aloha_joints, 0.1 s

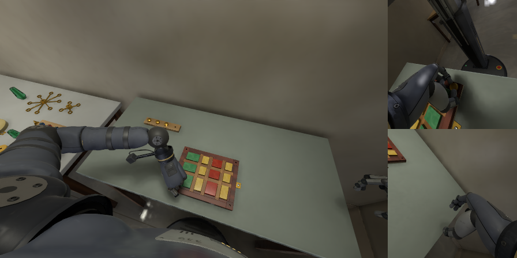R joints 74 111 -93 123 -88 35 168, 358 -443 165, 0 0 -100, 94 35 0, 54, tips 15 12 124, 24 81 126, 6 81 126, -10 40 66, -21 39 59. L joints 44 55 -78 121 91 -70 -80, 269 150 28, 0 -1 -100, 72 70 0, 8, tips 18 -30 107, 18 -62 108, 6 -45 63, -10 -42 56, -22 -42 51. Torso joints 781. Base. Camera 121 21 634, 58 17 -80, 28 -96 0
[0.760, 0.959, -1.359, 2.107, 1.585, -1.225, -1.388, 0.08, 0.018, -0.030, 0.107, 0.018, -0.062, 0.108, 0.006, -0.045, 0.063, -0.010, -0.042, 0.056, -0.022, -0.042, 0.051, 1.293, 1.937, -1.624, 2.151, -1.529, 0.616, 2.933, 0.56, 0.015, 0.012, 0.124, 0.024, 0.081, 0.126, 0.006, 0.081, 0.126, -0.010, 0.040, 0.066, -0.021, 0.039, 0.059, 0.781, 0.000, 0.000, 0.000]

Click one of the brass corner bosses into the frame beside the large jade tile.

[0.754, 0.957, -1.362, 2.100, 1.581, -1.220, -1.394, 0.00, 0.017, -0.035, 0.104, 0.019, -0.055, 0.105, 0.006, -0.045, 0.063, -0.011, -0.042, 0.056, -0.022, -0.042, 0.051, 1.293, 1.937, -1.624, 2.151, -1.528, 0.616, 2.932, 0.56, 0.015, 0.012, 0.124, 0.024, 0.081, 0.126, 0.006, 0.082, 0.126, -0.010, 0.040, 0.066, -0.022, 0.039, 0.059, 0.780, 0.000, 0.000, 0.000]
